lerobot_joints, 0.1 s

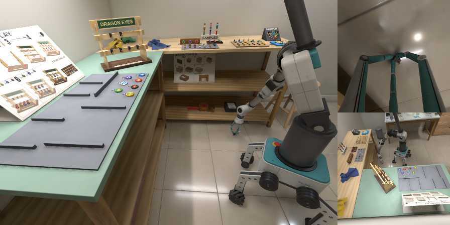R joints 31 46 -48 41 -87 28 81, 371 -487 13, 3 6 -100, 40 92 7, 11, tips 0 -10 198, 12 5 199, -11 4 199. Torso joints 25. Base. Camera 263 849 1143, 46 -67 -58, -84 -54 -5
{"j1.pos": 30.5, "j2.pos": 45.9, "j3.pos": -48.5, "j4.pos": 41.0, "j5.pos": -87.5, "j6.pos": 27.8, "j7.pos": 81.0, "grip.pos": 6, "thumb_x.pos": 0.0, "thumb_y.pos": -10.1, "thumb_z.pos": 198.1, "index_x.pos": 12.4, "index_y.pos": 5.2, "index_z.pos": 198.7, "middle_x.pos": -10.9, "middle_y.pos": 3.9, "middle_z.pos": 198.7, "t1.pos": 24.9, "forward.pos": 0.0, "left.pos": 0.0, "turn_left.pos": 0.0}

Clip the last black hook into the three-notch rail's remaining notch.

{"j1.pos": 30.5, "j2.pos": 45.9, "j3.pos": -48.5, "j4.pos": 41.0, "j5.pos": -87.5, "j6.pos": 27.8, "j7.pos": 81.0, "grip.pos": 6, "thumb_x.pos": 0.0, "thumb_y.pos": -13.1, "thumb_z.pos": 199.1, "index_x.pos": 11.4, "index_y.pos": 7.2, "index_z.pos": 199.7, "middle_x.pos": -10.9, "middle_y.pos": 6.9, "middle_z.pos": 199.7, "t1.pos": 24.9, "forward.pos": 0.1, "left.pos": 0.0, "turn_left.pos": 0.0}
